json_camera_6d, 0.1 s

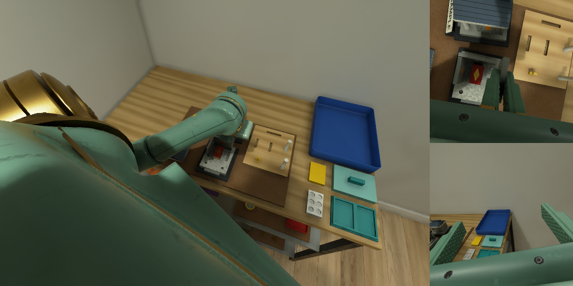R 560 257 57, 14 -77 63, 99 6 -15, 110. L 60 -31 618, 17 16 97, 93 29 -21, 7. Base. Head 46 55. Camera 669, 0 -58 -82
{"right": {"position": [0.560, 0.257, 0.057], "rotation": [-0.082, -0.638, -0.765, 0.987, 0.056, -0.153], "gripper": 0.110}, "left": {"position": [0.060, -0.031, 0.618], "rotation": [0.315, -0.944, 0.094, 0.933, 0.290, -0.212], "gripper": 0.007}, "base": [0.000, 0.000, 0.000], "head": [0.795, 0.957]}

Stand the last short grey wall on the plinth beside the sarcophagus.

{"right": {"position": [0.560, 0.257, 0.057], "rotation": [-0.082, -0.639, -0.765, 0.987, 0.057, -0.153], "gripper": 0.110}, "left": {"position": [0.048, -0.009, 0.641], "rotation": [0.315, -0.944, 0.098, 0.934, 0.291, -0.208], "gripper": 0.000}, "base": [0.000, 0.000, 0.000], "head": [0.795, 0.957]}
